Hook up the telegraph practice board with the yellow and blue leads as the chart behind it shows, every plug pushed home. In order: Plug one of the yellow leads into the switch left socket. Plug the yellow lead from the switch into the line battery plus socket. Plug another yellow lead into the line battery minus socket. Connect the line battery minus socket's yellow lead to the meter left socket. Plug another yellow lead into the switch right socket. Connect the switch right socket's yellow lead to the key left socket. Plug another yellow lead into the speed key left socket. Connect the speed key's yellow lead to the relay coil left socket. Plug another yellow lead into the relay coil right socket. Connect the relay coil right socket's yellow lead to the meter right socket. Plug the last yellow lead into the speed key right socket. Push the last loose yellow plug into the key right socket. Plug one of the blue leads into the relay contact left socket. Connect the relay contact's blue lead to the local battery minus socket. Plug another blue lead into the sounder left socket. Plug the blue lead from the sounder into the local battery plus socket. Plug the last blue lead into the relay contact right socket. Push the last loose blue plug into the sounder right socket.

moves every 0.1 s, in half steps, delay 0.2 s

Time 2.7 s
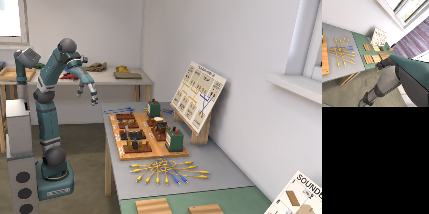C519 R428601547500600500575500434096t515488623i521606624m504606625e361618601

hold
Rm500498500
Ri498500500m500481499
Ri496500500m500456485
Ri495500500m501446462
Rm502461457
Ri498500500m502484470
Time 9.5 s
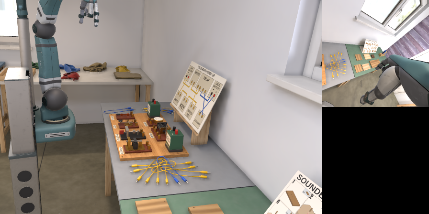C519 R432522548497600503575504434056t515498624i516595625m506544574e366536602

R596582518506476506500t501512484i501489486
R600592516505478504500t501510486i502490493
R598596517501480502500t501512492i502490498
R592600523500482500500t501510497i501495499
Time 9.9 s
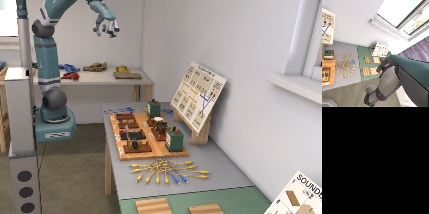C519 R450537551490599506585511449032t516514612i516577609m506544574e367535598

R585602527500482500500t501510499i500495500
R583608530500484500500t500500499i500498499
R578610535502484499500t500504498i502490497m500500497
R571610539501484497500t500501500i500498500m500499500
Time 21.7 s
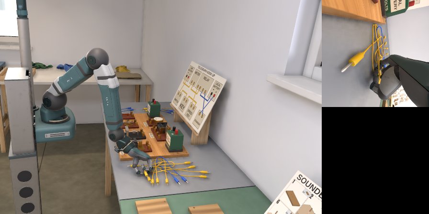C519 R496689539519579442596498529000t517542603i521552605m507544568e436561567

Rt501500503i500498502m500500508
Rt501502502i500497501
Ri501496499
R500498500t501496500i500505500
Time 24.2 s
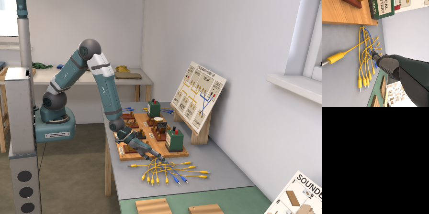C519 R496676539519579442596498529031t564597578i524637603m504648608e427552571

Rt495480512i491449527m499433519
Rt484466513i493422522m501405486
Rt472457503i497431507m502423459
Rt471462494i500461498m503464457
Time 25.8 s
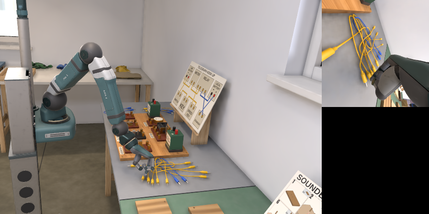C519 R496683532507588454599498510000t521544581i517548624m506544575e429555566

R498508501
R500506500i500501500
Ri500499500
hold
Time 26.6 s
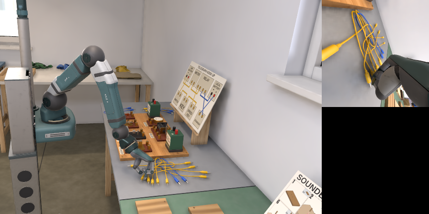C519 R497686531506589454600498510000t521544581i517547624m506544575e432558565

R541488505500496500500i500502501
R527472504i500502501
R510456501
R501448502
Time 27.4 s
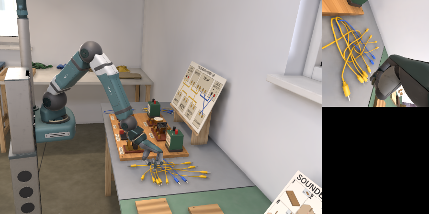C519 R506674532508589454599498513000t521544581i518547624m506544575e429554569

R500494500
hold
R502498499
hold
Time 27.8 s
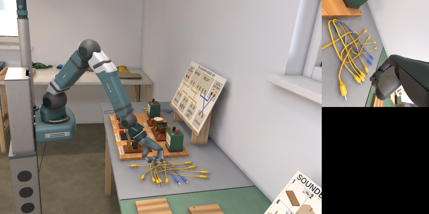C519 R506671532508589454599498513000t521544581i518547624m506544575e427552569

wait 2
Rt500501502i499504501
Rt499499518i497518504
Rt497481538i497538504
Rt495458539i498549499
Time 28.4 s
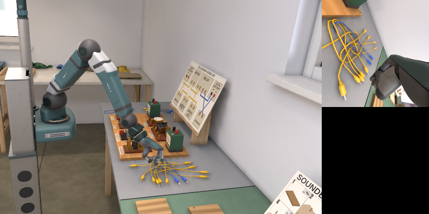C519 R506671532508589454599498513000t521544582i517549625m506544575e426552569

Rt496448522i500540495
Rt498464506
Rt499482499
Rt499493498
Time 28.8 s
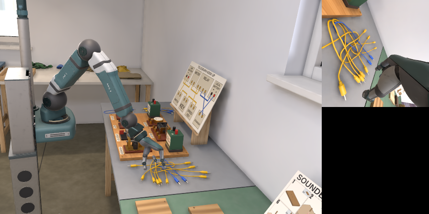C519 R506671532508589454599498513057t516499625i515598626m506544575e426552569

Rt500497499
Rt500511501i500491501
Rt500516500i500487501
Rt500515497
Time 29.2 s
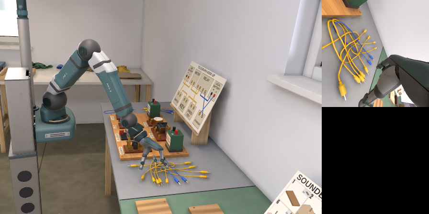C519 R506671532508589454599498513070t515489623i515603625m506544575e426552569

Rt500511491i500496497
Rt501512484i500493488
Rt501510486i501489482
Rt501511491i501490485
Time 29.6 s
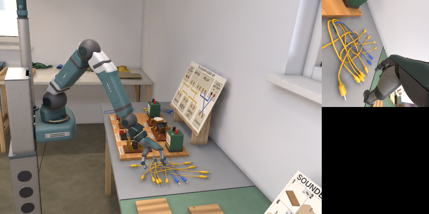C519 R506671532508589454599498513042t516509618i515588624m506544575e426552569

Rt500510497i501491493
Rt500505499i501490499
Ri501495500
Ri501496500
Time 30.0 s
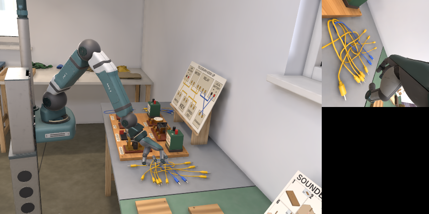C519 R506671532508589454599498513021t517522607i516574608m506544575e426552569

hold
Rt500503500
Rt500501500i500497499m500500499
Ri499499500
Rt500503499i500496499
Rt500501500i500501500
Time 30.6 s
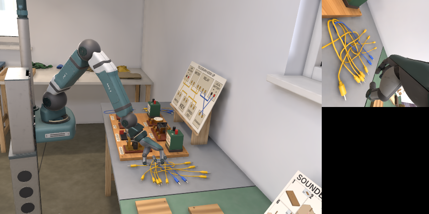C519 R506671532508589454599498513016t517524606i517567607m506544574e426552569

Rt501501500
Rm500500501
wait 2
R487498500503504501500
R472500504507508501500
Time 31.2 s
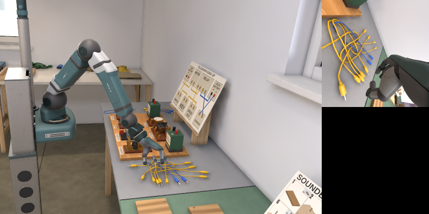C519 R506671532508589454599498513015t518526606i517568608m506544575e426552569

R462510505512512500500
R461522503513516500500
R467524502512514500500
R476518502507508501500
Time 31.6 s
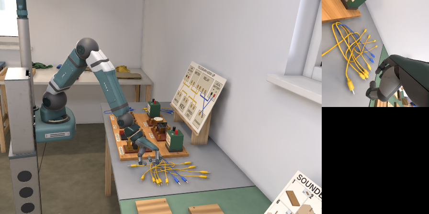C519 R500673533505591460600497505015t518526606i517568608m506544575e424551570

R484512500503504501500
R491508500
R496504500
R497502499
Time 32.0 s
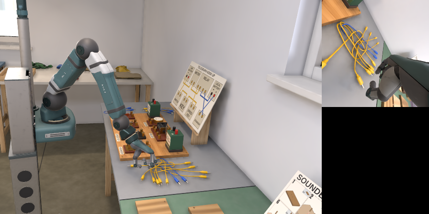C519 R495676533502593464600497499015t518526606i517568608m506544575e424551568

hold
hold
hold
R498516501t500502500i500498500m500500499
R496536502t500506498i501494498m500500497
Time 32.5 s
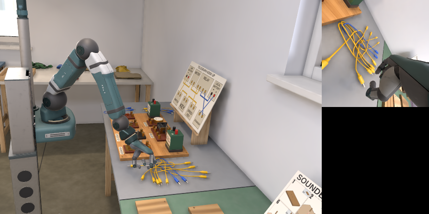C519 R495677533502593464600498499015t518526606i517568608m506544575e425551568

R496550502t500503499i501497499m500500499
R496552502t500507498i501494498m500500498
R496540502t500498501i500502501m500500502
R498524501i499503502
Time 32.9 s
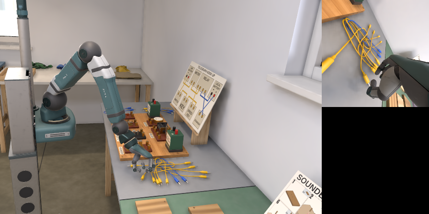C519 R494684534502593464600498499009t518530605i518564606m506544573e429555566

R500514500
R500508500
R500504500
hold
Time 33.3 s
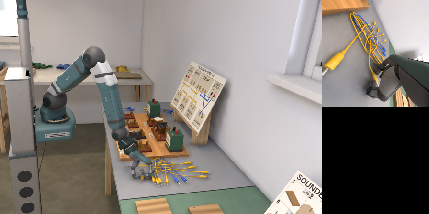C519 R494690534502593464600498499011t518529606i518566608m506544574e433559564

hold
Rt500504500i501495500
R500502500
Rt500504500i501495500
hold
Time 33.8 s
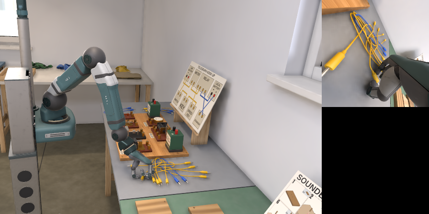C519 R494690534502593464600497499009t518530606i518563608m506544574e433559564

Rt500502500
Rt500500499i500498499
Rt501505497i501492497m500500497
Rt501511494i502487493
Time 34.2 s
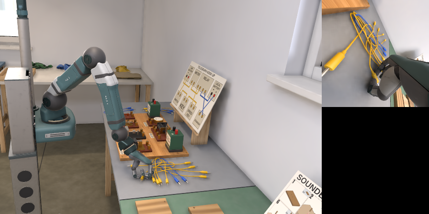C519 R494690534502593464600498499004t518533606i519560607m506544574e433560564

Ri502489495m500500497
Rt500507498i501493498m500500497
Rt500502500i500497500m500500497
Rt500501500i500498500m500500497
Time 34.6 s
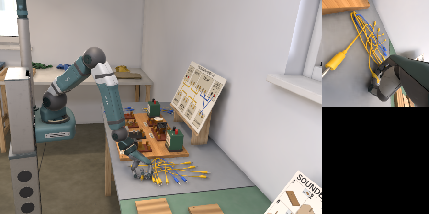C519 R494691534502593464600498499001t518535605i519557606m506544571e433560564

R502502499496496500500i500499499m500500497
R504502500486486499500t500501499m500500497
R505502502478478498500i500499500
R505502502476478497500t500500499m500501500
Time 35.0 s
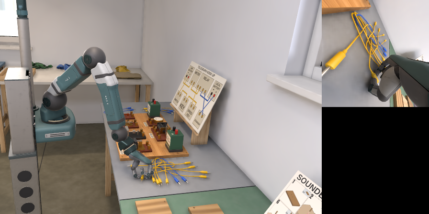C519 R494690534503592461600497502002t518534606i518558607m506544567e433560564

R504502500476478497500t500499500m500500502
R504502500473478496500i500499500m500500503
R504502500479484495500m500500503
R503502501490492499500m500500503
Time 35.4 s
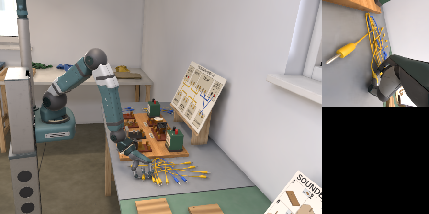C519 R496690533513583446598498519003t518533606i518558607m507544567e435561565

hold
Rt500499501m500500502
hold
Ri500499500
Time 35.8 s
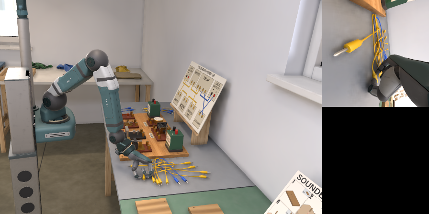C519 R496690533517579441597498525003t518533606i518558607m507544570e436562565

R500498500t500501500i500499500m500500499
Rt500498500i500502500
R500498500
hold
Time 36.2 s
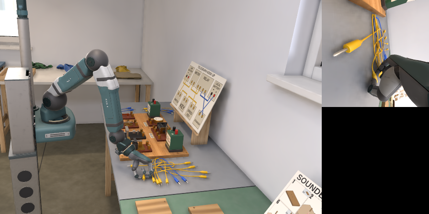C519 R496689533517579441597498525003t518533606i518558608m507544570e436562565

Rt500501500i500502500m500500501
Rm500500502
Rt500505500i500495500m500500504
Ri500495500
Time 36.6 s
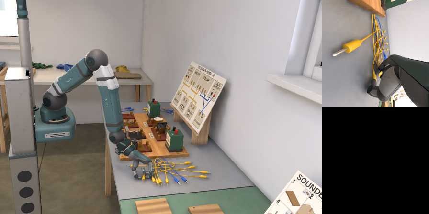C519 R496689533517579441597498525006t518532606i518561608m507544571e436562565

Rt500504500i501495500
Rt500503498i501497498
Rt501509495i502492495m500500497
Rt502514491i503487491
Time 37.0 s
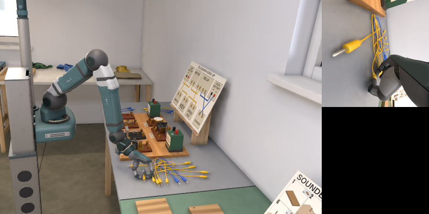C519 R496689533517579441597498525002t518534607i519558609m507544574e436562565

Rm500500497
Rt502516491i503486492m500500497
Rm500500497
Rm500500497
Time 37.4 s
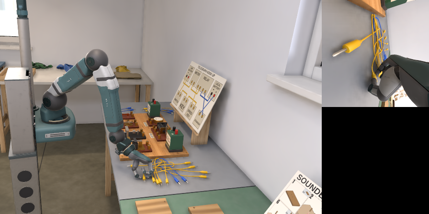C519 R496689533517579441597498525001t518534606i518557607m507544571e436562565

Rm500500497
R500500500t502519489i504484490m500500497
R500496500t502520488i504483489m500500497
R500490500t502520487m500500497
R500482500m500501498
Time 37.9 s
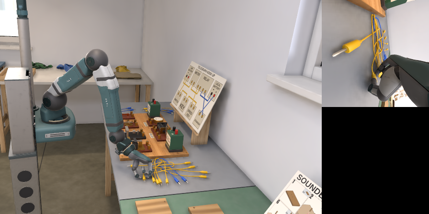C519 R496689533517579441597498525001t518534607i518557608m507544566e436562565

R500474500
R500466500m500501499
R500462500
R500466500
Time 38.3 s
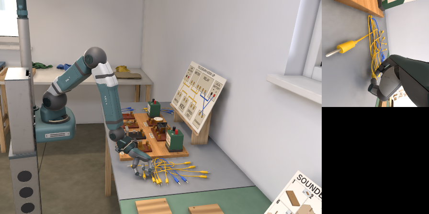C519 R496685533517579441597498525001t518535607i518557608m507544563e433559566

R500476500
R500488500
hold
hold
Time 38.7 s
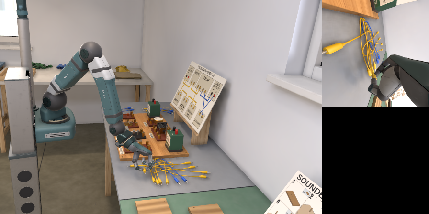C519 R496679533517579441597498525002t518535607i518557608m507545563e428554568

hold
R508482507500498500500
R519462517500496500500t502518488i504484490
R528442526500492500500i503485491
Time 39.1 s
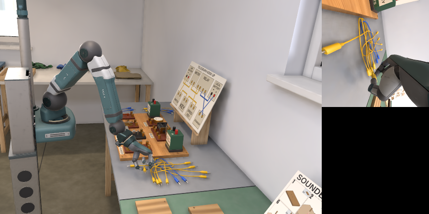C519 R496678533517579441597498525002t518535607i518557608m507545563e428554568

R534426534500490500500t501517489
R544408542500488500500i503486492
R552394549500488500500
R556388552500486500500t502516490
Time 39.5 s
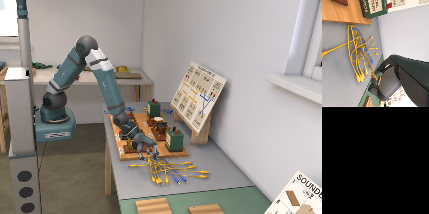C519 R502666538520579442595498530002t518535607i519557608m507545563e422548574

R555386550500488500500
R551384547502488499500t502513492i503487492
R546382543500490500500t502509496i502491495
R538382536500492500500t500500503i500499502m499499512
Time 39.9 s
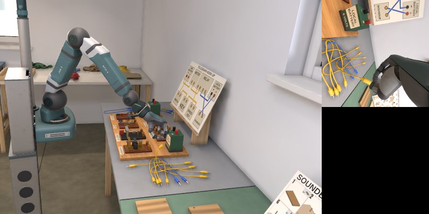C519 R514642549525579444592498539000t518541603i519552606m507545562e411541581

R521424523
R507474508t500502502
R503500501500500500500t501503498i501496497m500500502
Rt501508495i502491494m500500497
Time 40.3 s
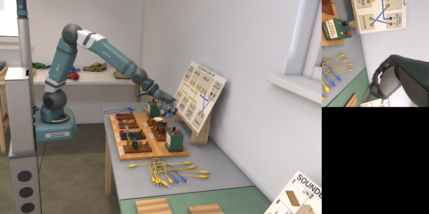C519 R521619556529579446590498545000t518540606i519552608m506543572e404538585

Rt501503498i501495497
R500500500t500501500i500497499
R501502502504504500500t500499500i500500499
R504504503511508499500t500494502i499506500m500500501
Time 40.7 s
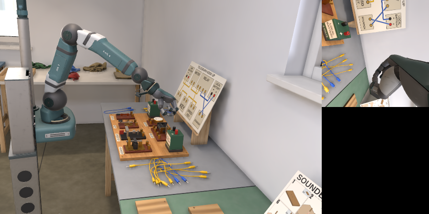C519 R522619556529579446589498545000t517541606i519552608m506544571e404538585

R505508504519516497500t500490501i498512500m500500502
R505516504527522495500t500489501i498512500m500500502
R508524507531526494500i499508500m500500502
R509532509536528494500t500497499m500500502
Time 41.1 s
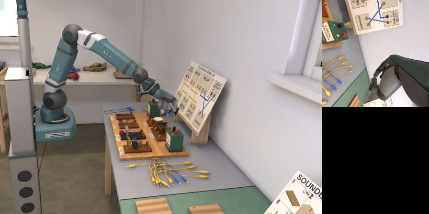C519 R522620557526583451592494538000t517535607i518558608m506544572e405539585

R512538509537530493500
R510542510537532493500
R511544512537532493500
R511546512537530493500
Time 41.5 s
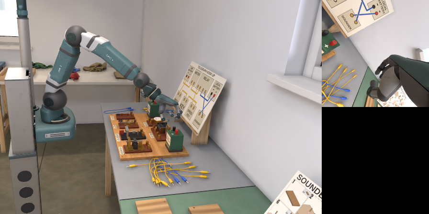C519 R524627559521593469597483514011t517529607i517566608m506544574e409540584

R510550515537530493500
R510554515538532495500
R510556515538532495500
R512558514537530493500
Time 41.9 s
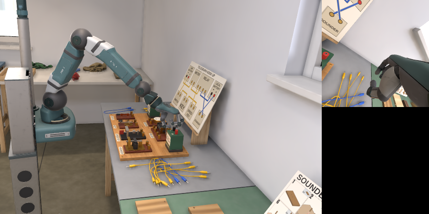C519 R526638563521597492596478485011t517529606i517566608m506544574e416543583

R510562515536530494500
R511566517536530494500
R512570518536530494500
R512574518536530494500
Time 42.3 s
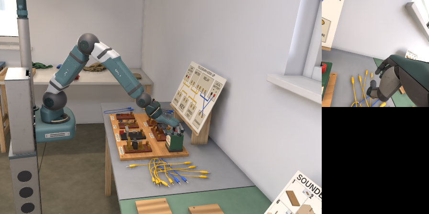C519 R529651567525596514589483457011t517529606i517566608m506544574e424548581

R511572517531526494500
R510568515525520496500
R509554513515512499500
R506540511
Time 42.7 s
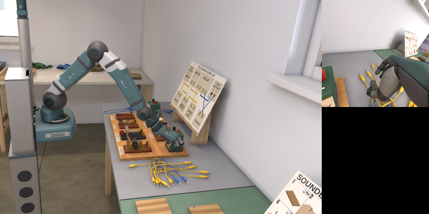C519 R532667572534588532577494436011t517529606i517566608m506544574e434556580

R504526507
R502516504
R501510502500500500500
R501504502
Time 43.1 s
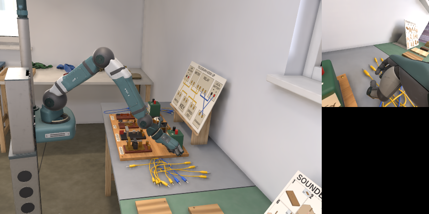C519 R533676574536586537573498432011t517529606i517566608m506544574e440562580

hold
hold
R516510500t500497500i500502500
R536518503500498500500
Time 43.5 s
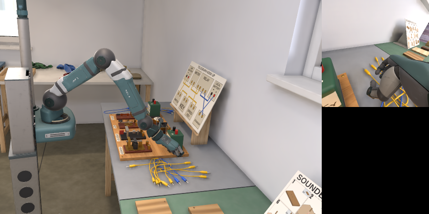C519 R534677575536586537573498432011t517529606i517566608m506544574e441563580

R548526504
R550528504499498498500
R548534504499498498500
R540540503500498500500
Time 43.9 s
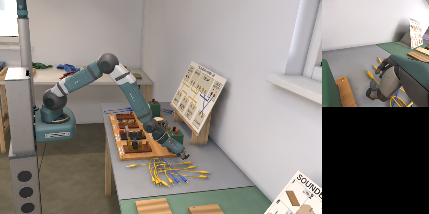C519 R542682575536586537574498433015t517526606i517568608m506544574e445568580

R522534502
R506522499
R499512498
R499510498
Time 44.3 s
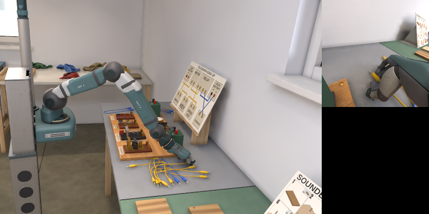C519 R549689576535586537575498434015t517526606i517568608m506544574e452577580

R500506500
hold
hold
Rt500505500i500495500
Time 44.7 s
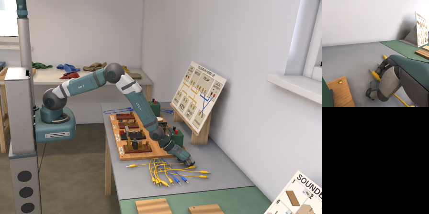C519 R548691576535586537575498434015t518526606i517568608m506544574e453579580

hold
Ri501495500
Ri501495500
hold
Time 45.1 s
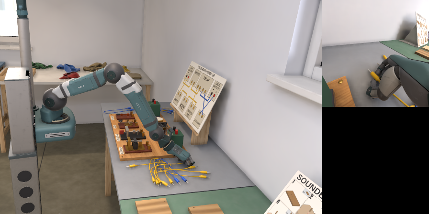C519 R548691576535586537575498434009t518530606i518564608m506544574e452579580

Rt500502501i500498500
Rt500503501
Rt500502499i501496498
Rt500509495i502489494m500500497
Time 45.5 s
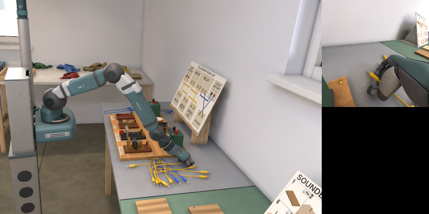C519 R548691576535586537575498434006t518532607i518560608m506544574e453579580

Rt501512494i503487493
Rt501507497i501493497m500500497
Rt501502500i498496499m500500497
Rt501500500i496498500m500500497
